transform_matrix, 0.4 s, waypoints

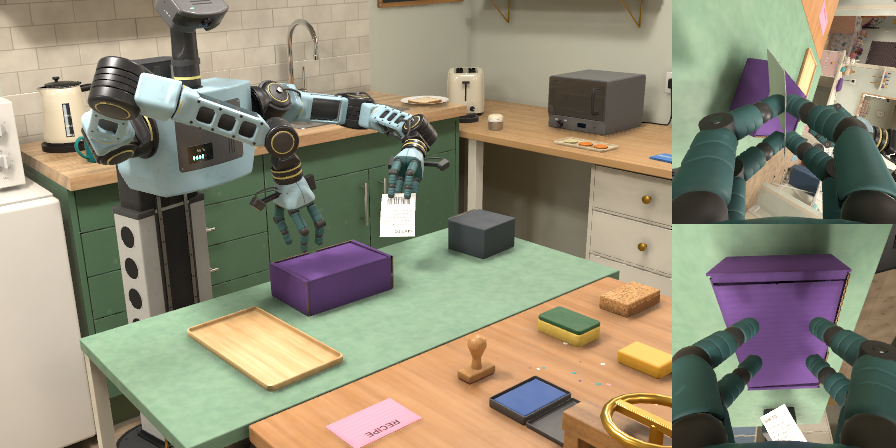R 461 -70 137, 3 20 -98, -97 25 3, 40, tips 19 -28 131, 19 28 132, -19 28 131, -19 -28 131. L 502 210 164, 32 -82 -48, 20 -43 88, 0, tips 19 6 130, 19 -5 130, -19 -5 130, -19 7 130. Base. Camera 1486 -1147 653, -62 72 -31, 76 65 -4
right matrix: -0.253 -0.967 0.026 0.461 -0.945 0.253 0.205 -0.070 -0.205 0.027 -0.978 0.137; gripper: 0.040; thumb: 0.019 -0.028 0.131; index: 0.019 0.028 0.132; middle: -0.019 0.028 0.131; ring: -0.019 -0.028 0.131
left matrix: 0.926 0.203 0.317 0.502 0.375 -0.434 -0.819 0.210 -0.029 0.877 -0.479 0.164; gripper: 0.000; thumb: 0.019 0.006 0.130; index: 0.019 -0.005 0.130; middle: -0.019 -0.005 0.130; ring: -0.019 0.007 0.130
base: 0.000 0.000 0.000

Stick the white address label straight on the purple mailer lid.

right matrix: -0.253 -0.967 0.026 0.461 -0.945 0.253 0.205 -0.070 -0.205 0.028 -0.978 0.137; index: 0.019 0.028 0.131
left matrix: 0.998 0.057 -0.018 0.496 0.012 -0.492 -0.870 0.118 -0.058 0.869 -0.492 0.162; thumb: 0.019 -0.002 0.126; index: 0.019 0.007 0.123; middle: -0.019 0.008 0.123; ring: -0.019 -0.008 0.122
